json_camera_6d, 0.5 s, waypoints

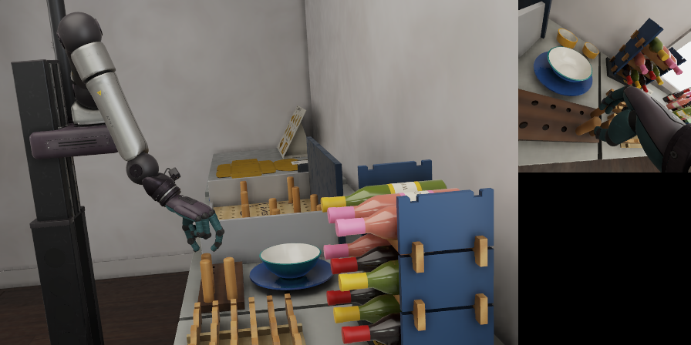R -129 175 1318, 18 97 16, 94 -12 -32, 34, tips 15 22 124, 24 71 126, 6 71 125, -10 40 66, -22 39 59. Base. Camera 556, -8 -98 -19
{"arm": {"position": [-0.129, 0.175, 1.318], "rotation": [0.291, -0.206, 0.934, 0.940, -0.123, -0.319], "gripper": 0.034, "thumb": [0.015, 0.022, 0.124], "index": [0.024, 0.071, 0.126], "middle": [0.006, 0.071, 0.125], "ring": [-0.010, 0.040, 0.066], "little": [-0.022, 0.039, 0.059]}, "base": [0.000, 0.000, 0.000]}

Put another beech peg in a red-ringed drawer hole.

{"arm": {"position": [-0.127, 0.209, 1.325], "rotation": [0.299, -0.207, 0.932, 0.937, -0.120, -0.327], "gripper": 0.034, "thumb": [0.015, 0.022, 0.124], "index": [0.024, 0.071, 0.125], "middle": [0.007, 0.071, 0.125], "ring": [-0.010, 0.040, 0.065], "little": [-0.021, 0.039, 0.059]}, "base": [0.000, 0.000, 0.000]}
